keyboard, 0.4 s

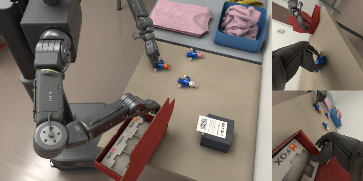R 56 914 583, 22 97 -14, 52 0 85, 36, tips 13 15 104, 17 64 105, 3 64 105, -10 65 102, -23 66 92. L 95 954 942, 41 89 -21, 6 21 98, 15, tips 4 -22 103, 15 -61 106, 6 -38 52, -9 -36 47, -18 -35 43. Base. Camera 1760, 0 79 62, 100 0 0

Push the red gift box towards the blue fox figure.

R> f10 w1 L> d7 r42 w30 i9 e11 j2 z8 thumb 6 4 1 index -1 -1 0 middle -1 1 7 ring 1 2 6 little 0 3 5
